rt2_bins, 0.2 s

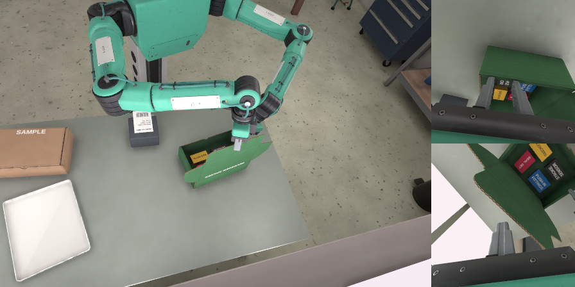R 722 -90 336, 25 -4 -97, -71 67 -21, 0. L 592 73 96, -5 -47 -88, 99 -12 1, 30. Base. Camera 976 -491 1058, -35 40 -85, 54 82 17

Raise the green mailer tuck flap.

0 128 128 127 128 128 128 255 128 128 128 128 128 128 185 128 128 128
